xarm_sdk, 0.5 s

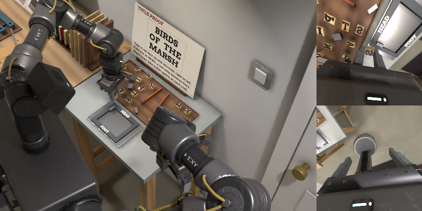R 343 -177 1259, 0 0 -100, 0 -100 0, 110. L 447 408 919, 0 0 -100, -90 -45 0, 25. Camera -17 -676 2347, 32 52 -79, 86 -51 1
right.set_servo_cartesian([343.4, -177.3, 1259.4, -179.9, 0.0, 0.0])
right.set_gripper_position(850)
left.set_servo_cartesian([446.6, 407.7, 918.7, -179.7, 0.0, -63.6])
left.set_gripper_position(192)

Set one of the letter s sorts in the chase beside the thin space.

right.set_servo_cartesian([343.5, -177.5, 1259.3, -179.9, -0.1, -0.1])
left.set_servo_cartesian([421.2, 363.7, 909.9, -179.8, 0.0, -76.4])
left.set_gripper_position(0)
